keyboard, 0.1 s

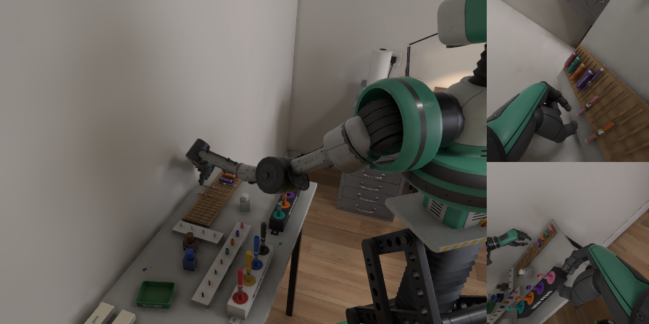R 283 736 1154, -71 30 -64, -51 40 76, 26, tips 15 27 124, 24 67 125, 6 68 125, -10 40 67, -21 39 60. L -142 797 1131, -28 95 12, -39 0 -92, 11, tips 15 -29 124, 16 -65 125, 6 -44 73, -10 -40 65, -21 -39 59. Base. Camera 840, 0 54 84, 100 0 0

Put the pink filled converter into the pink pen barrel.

L> d1 f5 w1 x2 thumb 0 -3 1 index 1 2 1
